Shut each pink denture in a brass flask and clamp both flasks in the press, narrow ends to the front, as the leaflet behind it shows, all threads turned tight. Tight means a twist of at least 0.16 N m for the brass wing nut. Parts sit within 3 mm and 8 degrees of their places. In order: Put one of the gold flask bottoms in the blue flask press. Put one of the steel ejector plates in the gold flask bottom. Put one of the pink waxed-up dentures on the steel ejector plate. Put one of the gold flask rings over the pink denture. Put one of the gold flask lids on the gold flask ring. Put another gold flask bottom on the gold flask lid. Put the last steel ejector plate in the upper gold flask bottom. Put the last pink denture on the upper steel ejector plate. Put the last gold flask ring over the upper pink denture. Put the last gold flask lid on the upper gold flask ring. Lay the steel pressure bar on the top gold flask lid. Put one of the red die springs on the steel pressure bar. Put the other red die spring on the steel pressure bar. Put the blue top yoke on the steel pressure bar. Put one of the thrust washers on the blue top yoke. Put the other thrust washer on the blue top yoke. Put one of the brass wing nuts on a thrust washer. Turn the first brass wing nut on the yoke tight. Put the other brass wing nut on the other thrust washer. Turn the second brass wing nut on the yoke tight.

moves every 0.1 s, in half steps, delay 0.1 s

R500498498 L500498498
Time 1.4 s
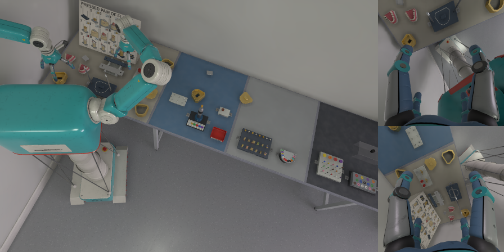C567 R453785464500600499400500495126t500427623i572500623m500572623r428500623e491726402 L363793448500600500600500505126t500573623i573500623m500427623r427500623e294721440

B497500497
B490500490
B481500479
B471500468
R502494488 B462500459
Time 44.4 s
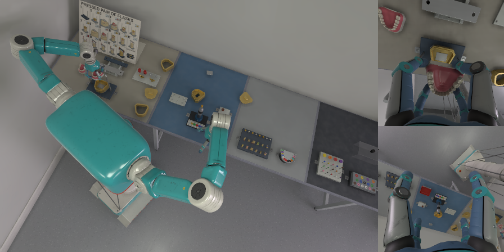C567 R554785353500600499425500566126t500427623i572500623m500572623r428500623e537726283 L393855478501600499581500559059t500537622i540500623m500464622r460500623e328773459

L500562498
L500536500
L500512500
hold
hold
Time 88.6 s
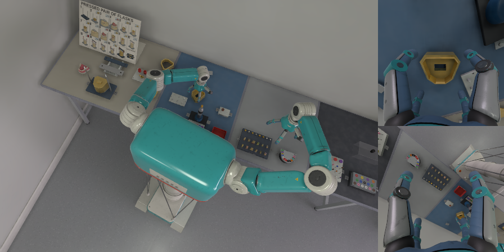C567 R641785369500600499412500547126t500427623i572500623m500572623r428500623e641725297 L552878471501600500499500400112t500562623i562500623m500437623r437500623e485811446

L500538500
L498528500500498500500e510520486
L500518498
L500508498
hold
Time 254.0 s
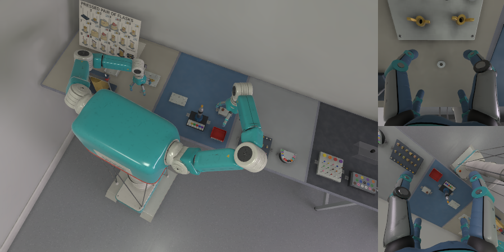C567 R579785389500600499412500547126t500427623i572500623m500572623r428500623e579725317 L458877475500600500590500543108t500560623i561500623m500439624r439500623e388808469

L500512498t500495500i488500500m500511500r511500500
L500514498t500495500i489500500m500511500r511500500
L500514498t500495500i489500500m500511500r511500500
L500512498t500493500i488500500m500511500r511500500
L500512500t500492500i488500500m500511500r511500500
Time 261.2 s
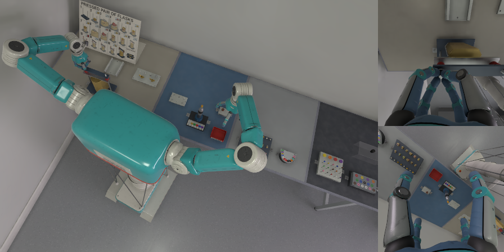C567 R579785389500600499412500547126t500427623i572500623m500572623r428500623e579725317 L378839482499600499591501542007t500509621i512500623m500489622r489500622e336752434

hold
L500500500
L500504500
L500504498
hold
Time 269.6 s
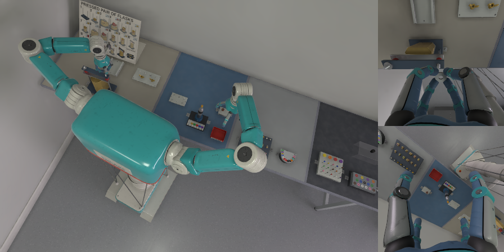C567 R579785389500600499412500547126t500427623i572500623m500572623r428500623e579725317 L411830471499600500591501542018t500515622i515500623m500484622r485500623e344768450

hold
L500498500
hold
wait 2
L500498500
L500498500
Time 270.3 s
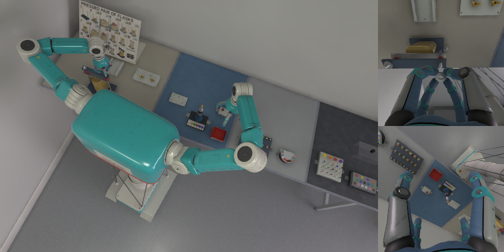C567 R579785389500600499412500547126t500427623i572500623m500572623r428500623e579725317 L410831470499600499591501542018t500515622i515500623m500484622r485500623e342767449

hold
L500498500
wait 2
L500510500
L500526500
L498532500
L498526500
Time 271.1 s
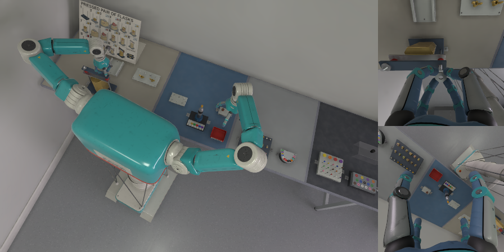C567 R579785389500600499412500547126t500427623i572500623m500572623r428500623e579725317 L410834471499600499591501542018t500515622i515500623m500484622r485500623e343769449

L500518498
L500510498
L498506498
L498504500
L500504500
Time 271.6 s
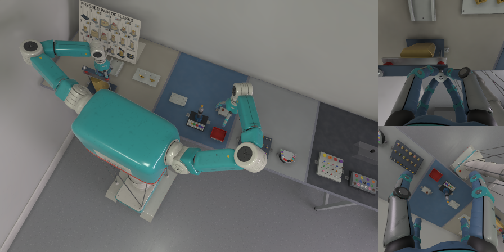C567 R579785389500600499412500547126t500427623i572500623m500572623r428500623e579725317 L410839471499600499591501542018t500515622i515500623m500484622r485500623e343771450

L500504498
L500504498
L500504498
L500506500
L500508500
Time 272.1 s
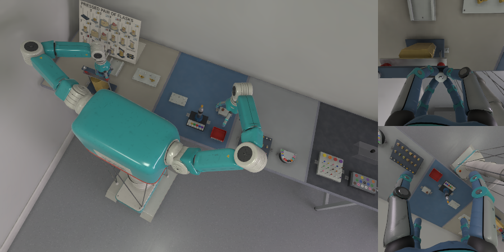C567 R579785389500600499412500547126t500427623i572500623m500572623r428500623e579725317 L410841471499600499591501542018t500515622i515500623m500484622r485500623e343772450

hold
hold
Li497500499r503500499
Lt500499500i499500500m500501500r501500500
Lt500501500i501500500m500499500r499500500
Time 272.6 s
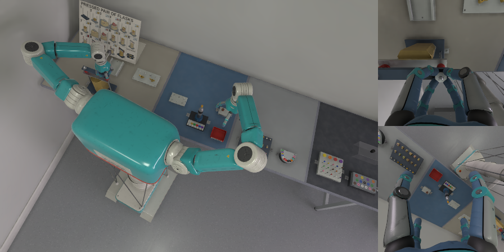C567 R579785389500600499412500547126t500427623i572500623m500572623r428500623e579725317 L410842471499600500591501542018t500515622i515500622m500484622r484500623e343773450

Lt500502500i502500500m500498500r498500500
Lt500503500i503500500m500497500r497500500
Lt500504500i505500500m500496500r496500500
Lt500506500i507500500m500494500r494500500
Lt500507500i508500500
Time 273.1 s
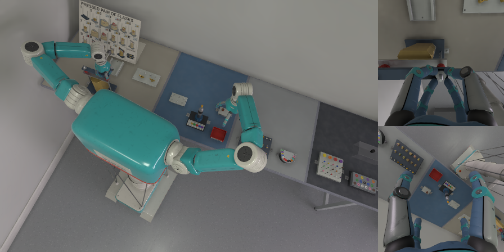C567 R579785389500600499412500547126t500427623i572500623m500572623r428500623e579725317 L410842471499600499591501542023t500518622i518500622m500482623r482500623e343773450

Lt500504501i507500501
Li506500501m500497500
Lm500498501
L498492500i502500501
L500482500i498500501
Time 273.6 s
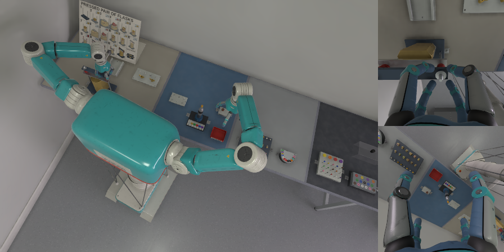C567 R579785389500600499412500547126t500427623i572500623m500572623r428500623e579725317 L410842471499600499591501542034t500524623i526500623m500476623r477500623e343773450

L502464500i497500500
L506450502m500501500
L518452510
L536466522
L558502536498502500500
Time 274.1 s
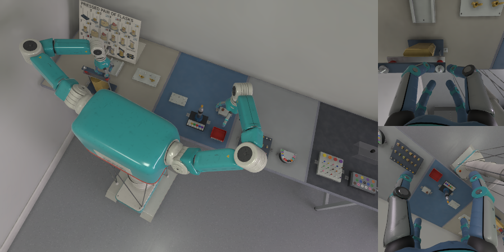C567 R579785389500600499412500547126t500427623i572500623m500572623r428500623e579725317 L411833472499600500591501542035t500524624i524500623m500476623r477500623e344770451

L572540547500504500500
L580566551500506500500
L582574551500506500500
L584576549502508500500
L584576549502508500500
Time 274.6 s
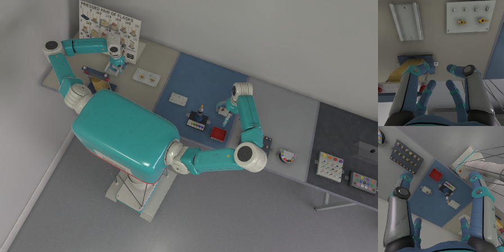C567 R579785389500600499412500547126t500427623i572500623m500572623r428500623e579725317 L430844484499600498592501538034t500524624i524500623m500476623r477500623e362788465

L584576551502508500500
L582576551502508500500
L572570545502506498500
L558564536
L538554524502502498500
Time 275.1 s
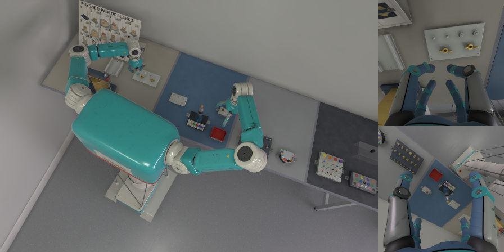C567 R579785389500600499412500547126t500427623i572500623m500572623r428500623e579725317 L452865498499600499595502532034t500524624i524500623m500476623r477500623e387802471

L520542512
L506524504
L500508500500500500500
hold
hold
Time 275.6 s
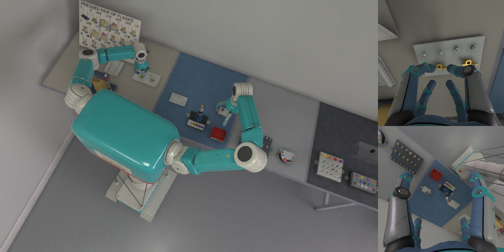C567 R579785389500600499412500547126t500427623i572500623m500572623r428500623e579725317 L458875502499600499595501531034t500524624i524500623m500476623r477500623e396807470

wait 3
L498496498
hold
hold
L500498498
Le502484506
Le502468512
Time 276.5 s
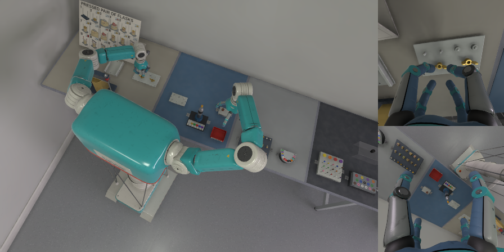C567 R579785389500600499412500547126t500427623i572500623m500572623r428500623e579725317 L458875502499600499595501531034t500524624i524500623m500476623r477500623e396807470

Le504460514
Le506460514
Le508460512
Le508462510
hold
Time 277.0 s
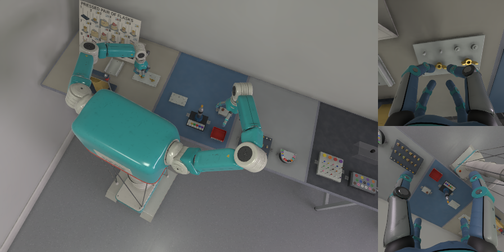C567 R579785389500600499412500547126t500427623i572500623m500572623r428500623e579725317 L458875502499600499595501531034t500524624i524500623m500476623r477500623e397797474

Le506486504
hold
hold
hold
L494516496
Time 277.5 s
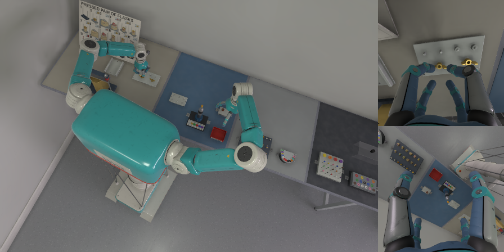C567 R579785389500600499412500547126t500427623i572500623m500572623r428500623e579725317 L458875502499600499595501531034t500524624i524500623m500476623r477500623e398793475

L490536494
L492546496
L498544498502500500500
L500534498
L500522498
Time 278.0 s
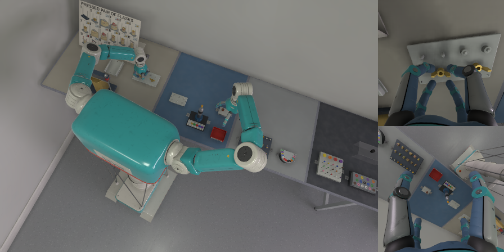C567 R579785389500600499412500547126t500427623i572500623m500572623r428500623e579725317 L457885501499600499595501531034t500524624i524500623m500476623r477500623e399798474

L498510498
hold
hold
Lt500494500i495500500m500505500r504500500
hold
Lt500494500i495500500m500505500r504500500
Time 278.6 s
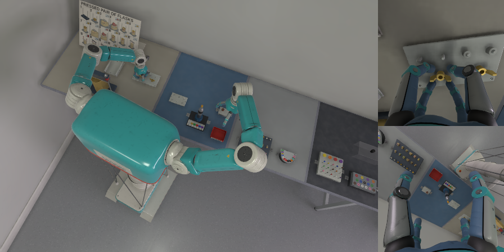C567 R579785389500600499412500547126t500427623i572500623m500572623r428500623e579725317 L456887501499600499595501531032t500523624i523500623m500477623r477500623e400800473

Lt500494500i495500500m500506500r504500500
Lt500494500i495500500m500505500r504500500
Lt500494500i495500500m500506500r504500500
Lt500494500i495500500m500506500r505500500
Li495500500m500506500r505500500
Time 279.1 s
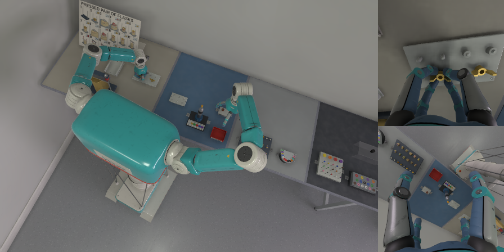C567 R579785389500600499412500547126t500427623i572500623m500572623r428500623e579725317 L456887501499600499595501531015t500513624i516500623m500485624r483500623e400800473

Lt500500499i499500499m500501499r505500500
Lr505500500
Lt500496498i497500498m500504498r501500499
Lt500491497i490500496m500511496r506500497
Lt500488495i484500493m500517492r512500493
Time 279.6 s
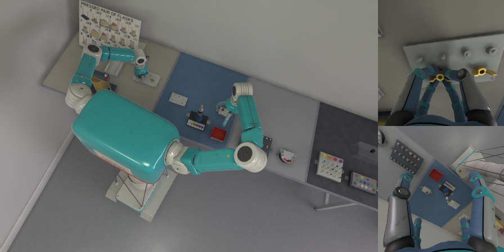C567 R579785389500600499412500547126t500427623i572500623m500572623r428500623e579725317 L456887501499600499595501531013t500512624i515500623m500486624r488500624e400800473

Lt500486493i481500490m500521489r516500491
L500492500
L500480500t500488493m500520489r513500492
L500456500500496500500
L500426500500490500500
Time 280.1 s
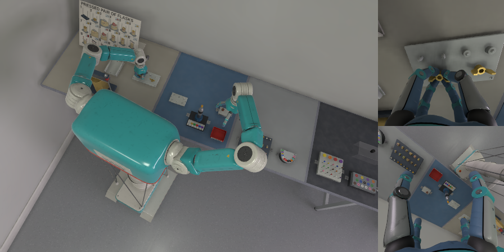C567 R579785389500600499412500547126t500427623i572500623m500572623r428500623e579725317 L456886501499600499595501531010t500510623i513500623m500486624r490500622e400799473

L486402496500474500500
L462388492500450500500
L438394488500428502500
L420420481498412502500
L416444479498404502500i482499490m501520489r512499493
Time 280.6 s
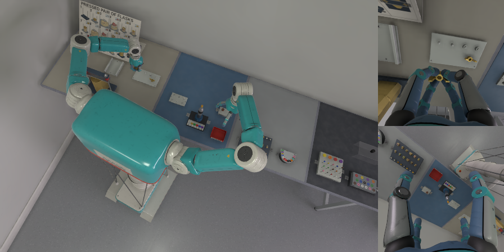C567 R579785389500600499412500547126t500427623i572500623m500572623r428500623e579725317 L449861500499600500578501562010t500509623i513500623m500486624r490500622e387784475

L418458479500400502500i482499490m501520489r512499493
L428466483500402502500i482499490m501520489r512499493
L434470485500400502500i482499490m502521489r512499493
L438472484500400502500i482499490m502521489r512499493
L438472484500400500500i482498490m502521488r512498493
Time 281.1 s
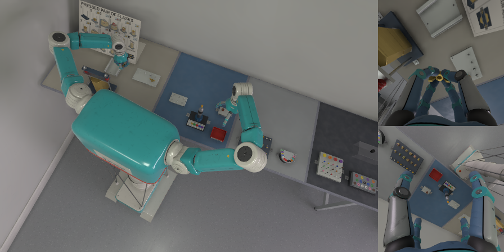C567 R579785389500600499412500547126t500427623i572500623m500572623r428500623e579725317 L429850495499600500499500600010t500509623i513500623m500486624r490500622e366775468

L436472485500400500500t501489494i482498490m502521488r512498493e450464466
L436470485500400502500t501489494i482498490m502521488r512498493
L434468483500402502500t501489494i482498490m502521488r512498493
L428468483500400502500t501489494i482498490m502521488r512498493
L418464481498402500500t501489494i482498490m502521488r512498493
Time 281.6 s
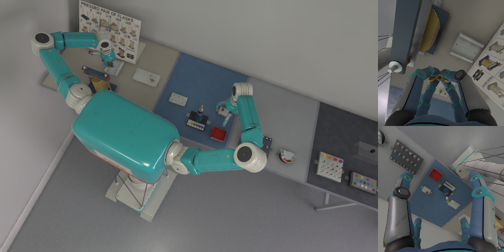C567 R579785389500600499412500547126t500427623i572500623m500572623r428500623e579725317 L411843490499600500419499558010t500510623i513500623m500487624r490500622e352767458

L406458479500402500500t501489494i482498490m502521488r512498493
L400454475500412502500t501489494i482498490m503521488r512498493
L402454475500432502500t501489494i482498490m503521487r512498493
L418462481500452500500t501489494i481498490m503521487r512498493
L438472488500470500500t501489494i481498490m503521488r511498494
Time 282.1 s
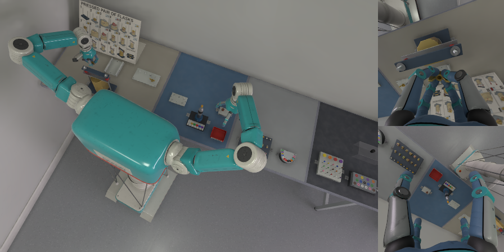C567 R579785389500600499412500547126t500427623i572500623m500572623r428500623e579725317 L387832485499600500402499480010t500510623i513500623m500487624r490500622e338755439

L464484492498484500500t501489494i481498490m503521488r511498494
L486492496t501489494i481498489m503521487r511498493
Lt501489494i481498489m503521487r511498493
Lt501489494i481498489m503521488r511497494
Lt501489494i481497489m503521487r511497494
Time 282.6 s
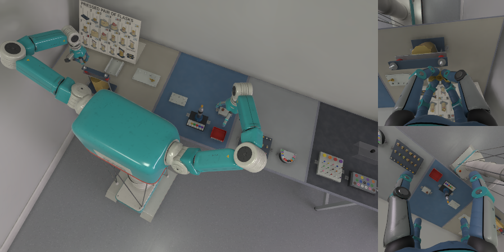C567 R579785389500600499412500547126t500427623i572500623m500572623r428500623e579725317 L378828482499600499406499465010t500510623i513500624m500487624r490500622e335751431

Lt501490494i481497489m503521487r511497494
Lt501490494i481497489m503521487r511497494
L500498500t501490494i481497489m503521487r511497494
Lt501490495i481497489m503521488r511497495
Lt501490495i481497489m503521488r510497495
Lt501490495i481497489m503521488r510497495
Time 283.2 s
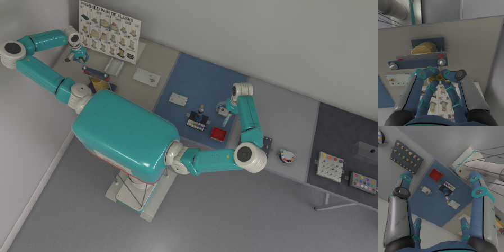C567 R579785389500600499412500547126t500427623i572500623m500572623r428500623e579725317 L378828483499600499406499466010t500510623i513500624m500487624r490500622e335751431

Lt501489495i481497489m503521488r511497494
L498502500t501490495i481497489m503521488r511497494
L496516498t501490494i481497489m504521487r510497494
L494530496t501490494i481497489m504521487r510497494
L494532496t501490495i481497489m504521488r510497495
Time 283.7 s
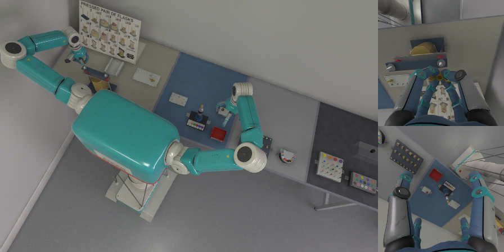C567 R579785389500600499412500547126t500427623i572500623m500572623r428500623e579725317 L378831483499600499406499466010t500510623i513500624m500487624r490500622e335751432

L494528498t501490495i481497489m504521488r510497495
L496520498t501490495i481497489m504521488r510497495
L500512498t501490495i481497489m504521488r510497495
L500506500t501490495i481497489m504521488r510497495
L500506500t501490495i481497489m504521488r510497495
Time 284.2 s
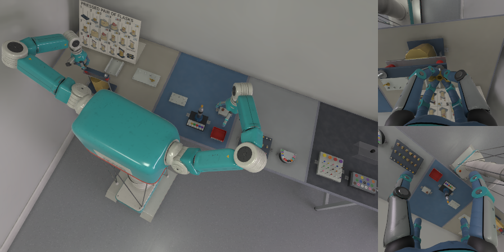C567 R579785389500600499412500547126t500427623i572500623m500572623r428500623e579725317 L377837482499600499406499466010t500510624i513500624m500487624r490500622e336753433

L498506500t501490495i481497489m504521488r510497495
L498508500t501490495i481497489m504521488r510497495
L500506500t501490495i481497489m504521488r510497495
L500504500t501490495i481497489m504521488r509497495
L500502500t501490495i481497489m504521488r509497495
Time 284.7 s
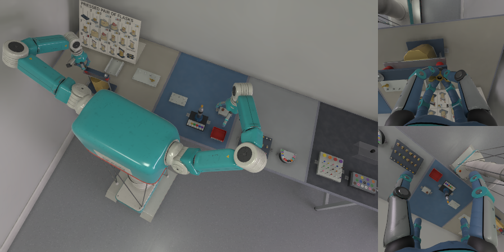C567 R579785389500600499412500547126t500427623i572500623m500572623r428500623e579725317 L377839482499600499406499466010t500510624i513500623m500487624r490500622e336753434

Lt501490495i481497489m504521488r509497495
L500502502t501490495i481497489m504521487r509497495
Lt501490494i481497488m504521487r509496495
Lt501490495i480497489m504521488r509496496
Lt501490495i481497489m504521488r509496496
L500502502500504500500t501490495i481497489m505521488r508496496
L500502502500522500500t501490495i481497489m505521488r509496495
L500502502500546500500t501490495i480497489m505521488r508496495
L500502502500576500500t501490495i481496489m505521488r508496496
